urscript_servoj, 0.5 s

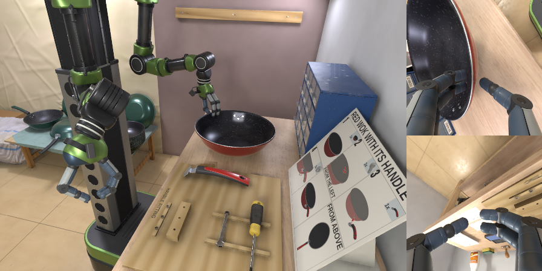R joints 38 -9 122 -44 -83 -97, 345 -540 1022, 27 -31 -91, 51 85 -14, 16, tips 0 -17 129, 12 17 131, -12 16 131. L joints -7 -18 123 -1 -106 -32, 403 138 958, 48 -38 -79, -62 49 -62, 19, tips 0 17 144, 12 -19 145, -12 -19 145. Torso joints 753. Base. Camera 720 -863 1439, -30 82 -49, 94 35 2
servoj([0.6716, -0.1626, 2.1327, -0.7649, -1.4496, -1.6960]) # right
rq_move(222) # right
set_thumb([0.000, -0.017, 0.129]) # right
set_index([0.012, 0.017, 0.131]) # right
set_middle([-0.012, 0.016, 0.131]) # right
servoj([-0.1192, -0.3187, 2.1453, -0.0176, -1.8543, -0.5574]) # left
rq_move(216) # left
set_thumb([0.000, 0.017, 0.144]) # left
set_index([0.012, -0.019, 0.145]) # left
set_middle([-0.012, -0.019, 0.145]) # left
set_torso([0.753])
set_base([0.000, 0.000, 0.0000])

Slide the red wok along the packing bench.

rq_move(221) # right
servoj([-0.1197, -0.3176, 2.1408, -0.0173, -1.8496, -0.5574]) # left
rq_move(224) # left
set_thumb([0.000, 0.016, 0.145]) # left
set_index([0.012, -0.016, 0.146]) # left
set_middle([-0.012, -0.016, 0.147]) # left
set_base([0.000, 0.000, -0.0002])
